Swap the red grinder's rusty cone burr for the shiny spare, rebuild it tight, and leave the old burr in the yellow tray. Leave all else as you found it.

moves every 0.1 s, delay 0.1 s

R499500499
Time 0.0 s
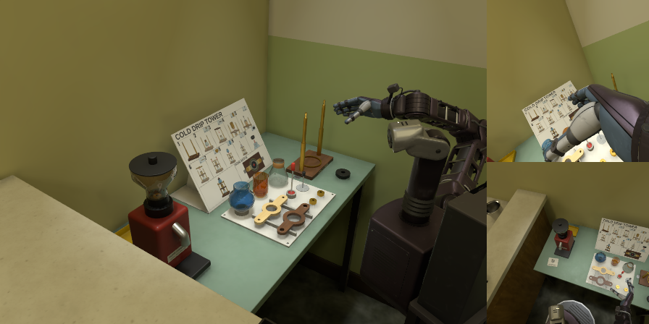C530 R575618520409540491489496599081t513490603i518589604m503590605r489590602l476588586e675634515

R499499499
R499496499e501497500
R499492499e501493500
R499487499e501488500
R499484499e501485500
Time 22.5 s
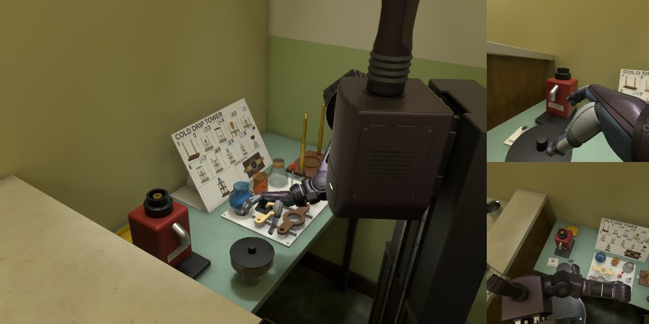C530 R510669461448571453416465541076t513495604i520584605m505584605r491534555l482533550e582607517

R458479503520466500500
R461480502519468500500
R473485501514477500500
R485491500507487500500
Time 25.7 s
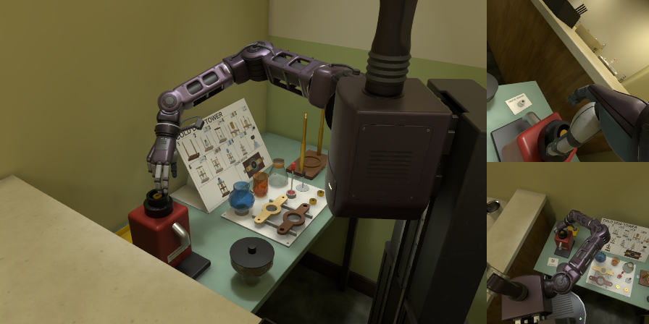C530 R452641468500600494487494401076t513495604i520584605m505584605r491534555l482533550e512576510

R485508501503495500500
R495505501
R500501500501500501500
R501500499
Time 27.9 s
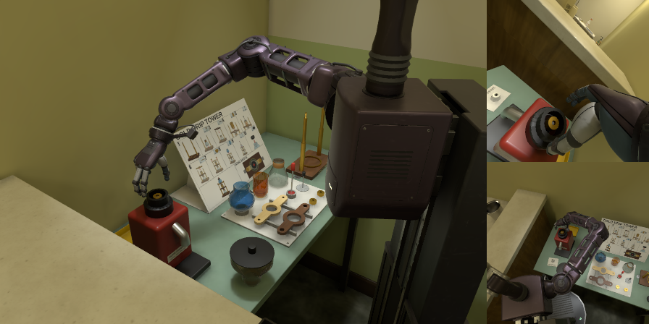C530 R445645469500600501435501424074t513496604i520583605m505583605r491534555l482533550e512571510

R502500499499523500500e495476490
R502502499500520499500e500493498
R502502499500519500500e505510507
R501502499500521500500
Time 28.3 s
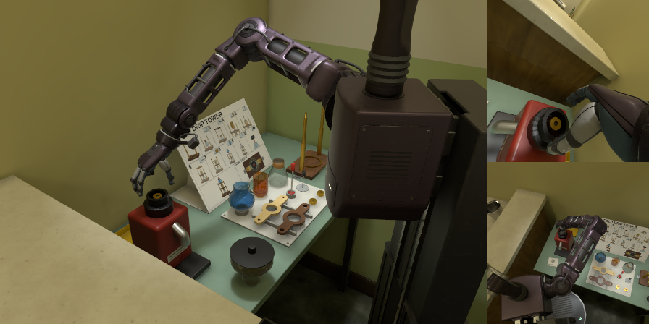C530 R445646468501600500412501452074t513496604i520583605m505583605r491534555l482533550e510561506

R501503499500532500500e509535514
R500503500501545500500
R500503501501553501500
R500503499501555501500
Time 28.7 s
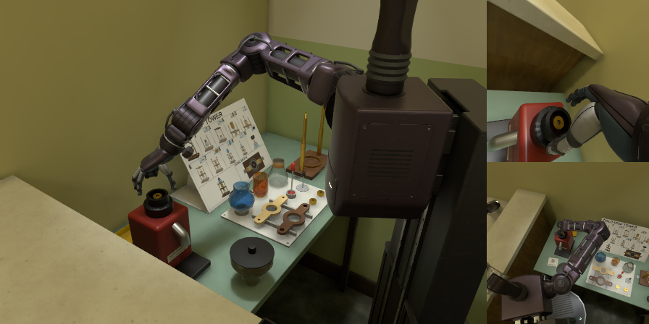C530 R446647468502600500400502492074t513496604i520583605m505583605r491534555l482533550e513572511

R500504498500554501500
R501505498500554500500
R501506499501554500500
R502506499501554499500
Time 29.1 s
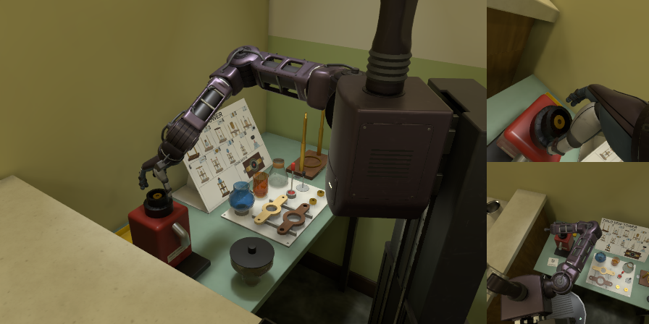C530 R445649468500600499421501561074t513496604i520583605m505583605r491534555l482533550e504578503

R501504499501554500500e462457437
R501503500501555500500e468466436
R499502501502553500500e478486448
R500503500501549500500e485502461
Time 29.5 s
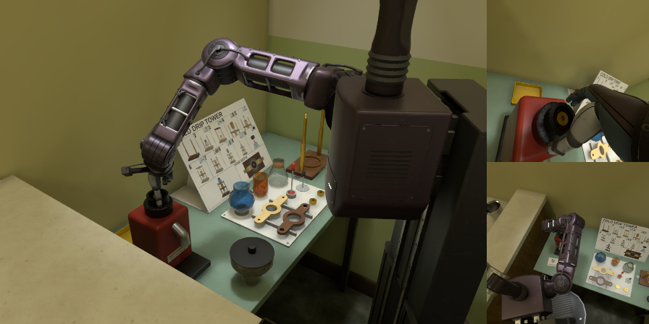C530 R446652468500600499483501599074t513496604i520583605m505583605r491534555l482533550e490567482

R501504500500539500500e489505470
R500502499500529500500e493504477
R500501498500517500500
R501500498
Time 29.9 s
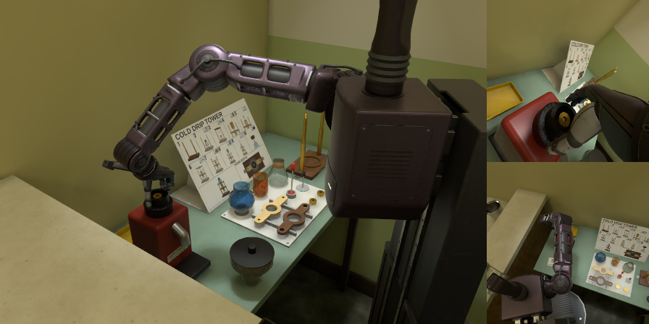C530 R446653469500600500538500592074t513496604i520583605m505583605r491534555l482533550e485569469

hold
R501499500
hold
hold
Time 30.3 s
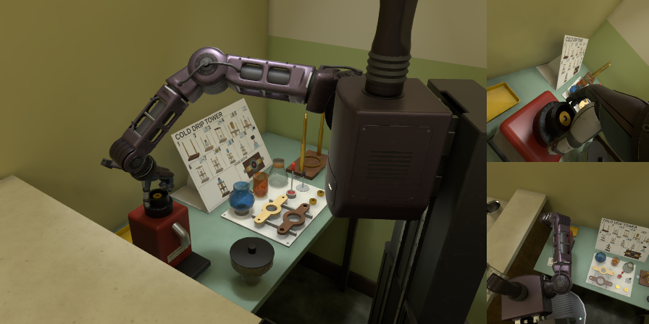C530 R446654469500600500544500590074t513496604i520583605m505583605r491534555l482533550e485569468

Rt500506500i500495500m500495500
R501500499500499500500
Rt500505500i500495500m500495500
R502499499500498500500t500505500i500495500m500495500
R501499499t500505500i500495500m500495500
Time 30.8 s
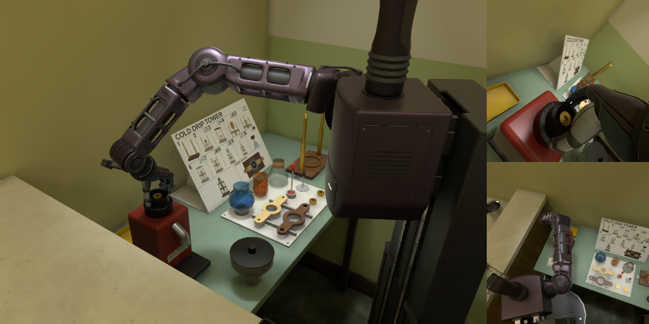C530 R446654469500600500543500590063t513502604i520577605m505578605r491534555l482533550e485569468

R501499499500498500500t500505500i500495500m500495500
Rt500505500i500495500m500495500
R501499499500498500500t500499500i501500500m500495500e501496499
R501499499500493500500t500504500i500498500m500498499e500494498
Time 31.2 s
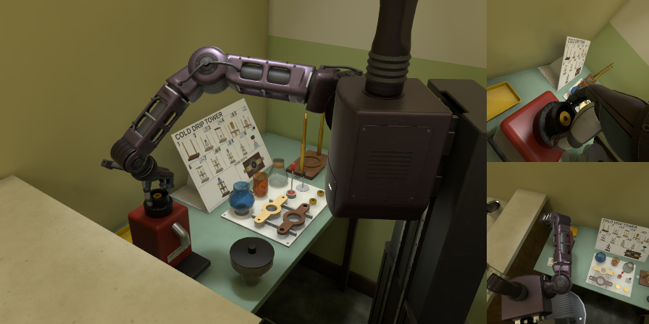C530 R446654469500600499541500591054t513506604i520572605m505572606r491534555l482533550e485569469

R501499499500484500500t500514499i499494500m500495499r500500499l500500499
R501499499500467500500t501523497i499490499m500492498r500500498l501500498
R501499500500452501500t500524497i499489499m500489498e509482520
R502499500500443500500t500525496i499488499m500488498r500500498l501501498e514488534
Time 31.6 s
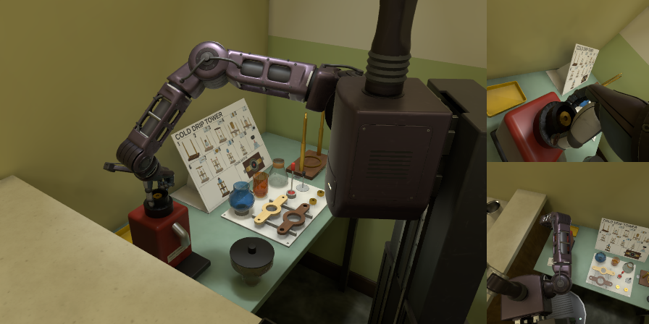C530 R445654469500600499519500598052t513507604i520571605m505571605r491534554l482533549e486565469

R502499499500441500500i499488499r500500498l501500498e520501550
R502500499500441500500r500500498l500500498e526513559
R502500499499440501500r500500498l500500498e534523565
R502499498499440501500e540528562
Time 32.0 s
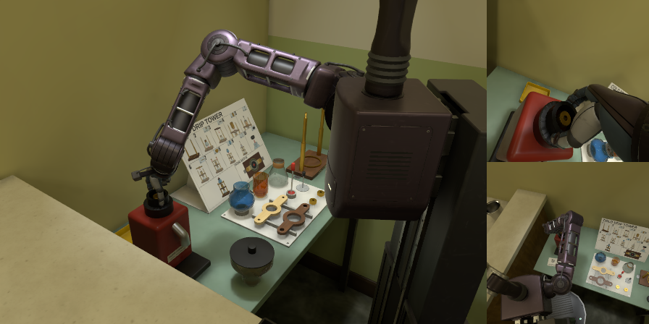C530 R446654469501600500444501583051t514508604i520571605m505571605r492534551l483533546e493564486

R502499499500441500500t499524496i499487499m500487498r500500498l500501498e544530556
R501499499500441500500e542527544
R502500499500443500500r500501498
R502499499499456501500
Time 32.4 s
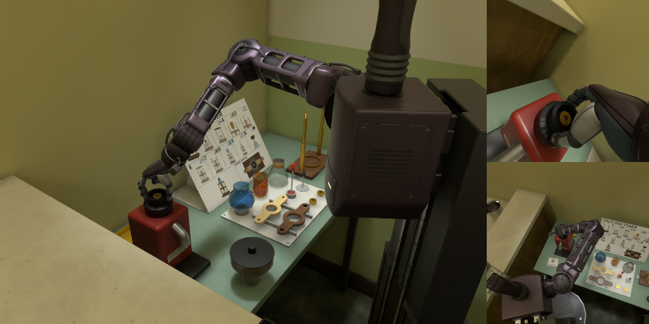C530 R446654469502600500401501516051t513508604i520572605m505572605r492534549l482534544e509575507

R501499500499470501500
R501499499500479500500
R501500499500481500500r500501499l500501499
R501500499500482500500e492485492
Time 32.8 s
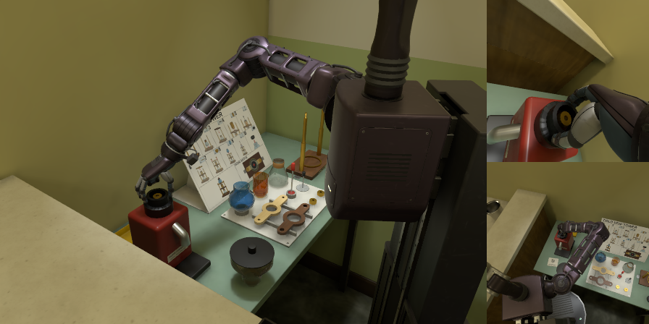C530 R446654469500600500406500467051t512509604i520572605m505572605r492535548l482534544e512572510

R501499500500481500500e494489494
R500499500501480500500
R501500499500479500500
R501499499500477500500
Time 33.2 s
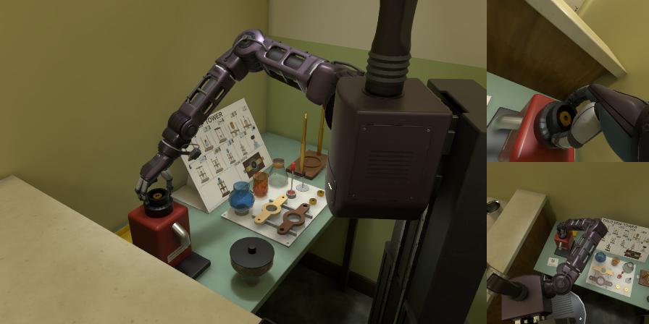C530 R446654469500600501417501444051t513508604i520571605m505572605r492536547l482535543e510569508

R501499499500477500500
R501499499500476500500
R501499499500468500500e499531497
R501499499500455500500
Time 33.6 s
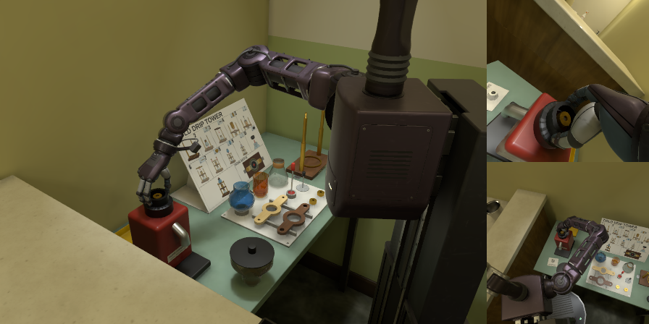C530 R446654469501600500438501422051t513508604i520571605m505572605r492536547l482535543e513580511

R502499499500445500500
R501499499500441501500e464511463
R501499499500450501500
R501499499500466500500e476499470
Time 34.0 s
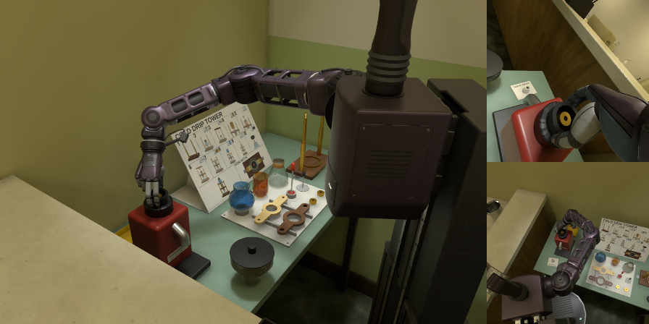C530 R446654469500600500502500400051t512508604i520571605m505572605r492536547l482535543e504589502

R502500498500477500500e481491476
R502500498501481500500e479480474
R501499499501486500500e482478475
hold
